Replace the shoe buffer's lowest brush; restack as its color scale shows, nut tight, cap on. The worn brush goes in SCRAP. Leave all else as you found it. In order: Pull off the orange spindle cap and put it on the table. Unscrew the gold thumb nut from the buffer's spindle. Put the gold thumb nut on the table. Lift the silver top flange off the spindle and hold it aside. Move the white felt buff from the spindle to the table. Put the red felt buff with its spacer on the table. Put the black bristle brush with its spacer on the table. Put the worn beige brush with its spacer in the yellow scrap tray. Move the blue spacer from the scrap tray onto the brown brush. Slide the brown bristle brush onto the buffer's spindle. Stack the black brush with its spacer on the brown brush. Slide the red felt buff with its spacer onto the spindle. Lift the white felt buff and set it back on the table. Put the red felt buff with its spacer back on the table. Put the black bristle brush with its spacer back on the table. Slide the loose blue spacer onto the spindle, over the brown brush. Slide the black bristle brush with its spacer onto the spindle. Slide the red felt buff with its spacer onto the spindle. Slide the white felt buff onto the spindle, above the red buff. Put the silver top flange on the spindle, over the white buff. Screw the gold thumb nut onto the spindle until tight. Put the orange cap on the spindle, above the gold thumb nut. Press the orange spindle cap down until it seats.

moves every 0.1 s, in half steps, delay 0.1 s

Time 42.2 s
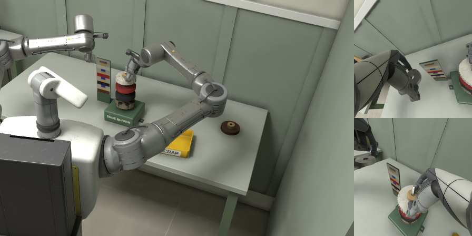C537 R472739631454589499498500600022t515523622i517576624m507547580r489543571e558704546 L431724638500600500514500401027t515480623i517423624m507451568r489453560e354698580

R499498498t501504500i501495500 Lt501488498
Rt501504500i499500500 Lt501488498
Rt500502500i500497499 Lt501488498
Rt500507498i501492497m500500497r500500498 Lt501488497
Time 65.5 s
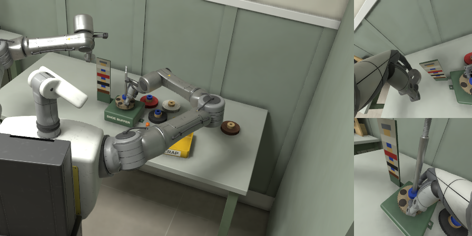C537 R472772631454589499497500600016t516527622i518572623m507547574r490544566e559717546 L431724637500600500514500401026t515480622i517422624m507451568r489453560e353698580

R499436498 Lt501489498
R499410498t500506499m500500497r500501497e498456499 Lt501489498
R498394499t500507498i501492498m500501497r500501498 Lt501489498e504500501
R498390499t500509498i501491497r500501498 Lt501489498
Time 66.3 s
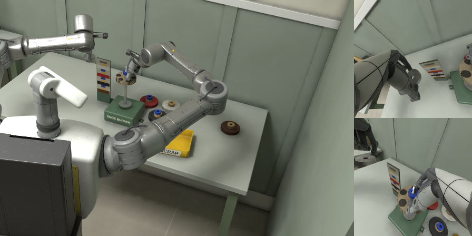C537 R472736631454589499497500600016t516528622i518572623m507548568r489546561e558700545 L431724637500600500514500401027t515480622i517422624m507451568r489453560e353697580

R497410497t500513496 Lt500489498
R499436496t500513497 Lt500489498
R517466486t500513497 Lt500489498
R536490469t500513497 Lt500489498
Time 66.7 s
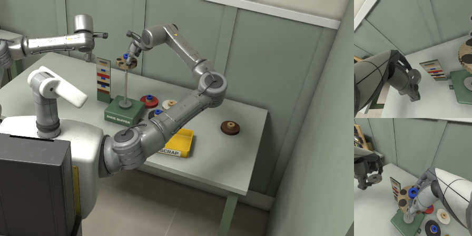C537 R472717631454589499497500600016t516528621i518572623m507549568r489546560e556693545 L431724637500600500514500401027t515480622i517422624m507451568r489453560e353697580

R558508453500502500500t500513497 Lt500489498
R572518440500506500500t500513497 Lt500489498
R575528439498514499500t500513496 Lt500489498
R567538443498526499500t500513496 Lt500489498
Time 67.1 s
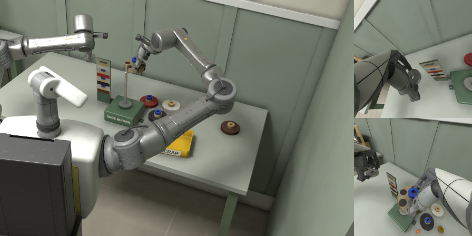C537 R484718622454589500499499600016t516528622i518572623m507549568r489546560e566693534 L431724637500600500514500401027t515480622i517422624m507451568r489453560e353697580

R554544453498532499500t500513496 Lt500489498
R541544462500534500500t500513497 Lt500489498
R533546468498536499500t500513497 Lt500489498
R533546468498536499500t500513497 Lt500489498
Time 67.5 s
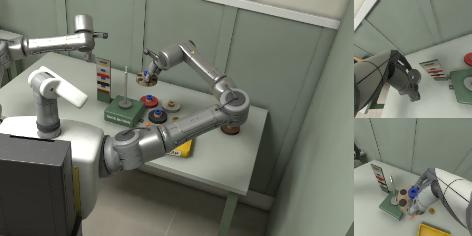C537 R497728612454588510522500598016t516528622i518572623m507549568r488546560e574692518 L431724637500600500514500401027t515480622i517422624m507451568r489453560e353697580

R533544468499534498500t500513497 Lt500489498
R533544468499536498500t500513496 Lt500489498
R530544469500536500500t500513496 Lt500489498
R530544469500536500500t500513496 Lt500489498
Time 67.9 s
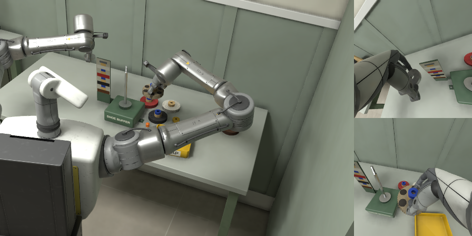C537 R505738606459589522548500588016t516528622i518572623m507549568r488546560e576692512 L431724637500600500514500401027t515480622i517422624m507451568r489453560e353698580

R530544469499536498500t500513497e500502500 Lt500489498
R530544469499536498500t500513497e499502504 Lt500489498
R530544469499536498500t500513497 Lt500489498
R530544469498536499500t500513496 Lt500489498
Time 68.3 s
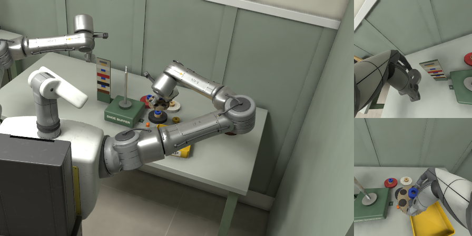C537 R512749600466588532570500572016t516528622i518572623m507549568r488546560e577692509 L431724637500600500514500401027t515480622i517422624m507451568r489453560e353698580

R530546469498536499500t500513496 Lt500489498
R530546471499536498500t500513496 Lt500489498
R530546471499536498500t500513497 Lt500489498
R528544471498536499500t500513497 Lt500489498
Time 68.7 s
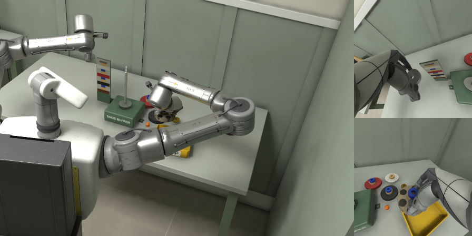C537 R520759594476589540586500550016t516528621i518572623m507549568r488546560e577695511 L431724637500600500514500401027t515480622i517422624m507451568r489453560e353698580

R520532477498526499500t500513497 Lt500489498
R508512488t500513497 Lt500489498
R499502496t500513496 Lt500489498
Rt500513496 Lt500489498
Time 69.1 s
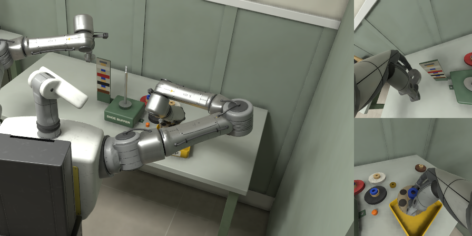C537 R525766590484589543594500534016t516528622i518572623m507549568r489546560e577698514 L431724637500600500514500401027t515480622i517422624m507451568r489453560e353698580

Rt500513496 Lt500489498
Rt500513497 Lt500489498
R501502496500504500500t500513497 Lt500489498
R513518485500518500500t500513497 Lt500489498
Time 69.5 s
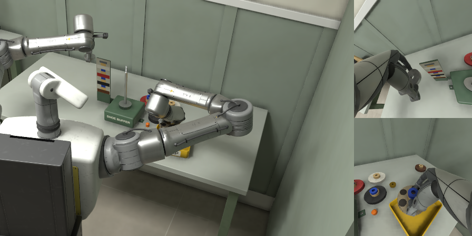C537 R525766590484589543594500533016t516528622i518572623m507549568r488546560e577698514 L431724637500600500514500401027t515480622i517422624m507451568r489453560e353698580

R523532478500528500500t500513496 Lt500489498
R521532479501526498500t500513496 Lt500489498
R515522484501518498500t500513496 Lt500489498
R507508492500510500500t500513497 Lt500489498
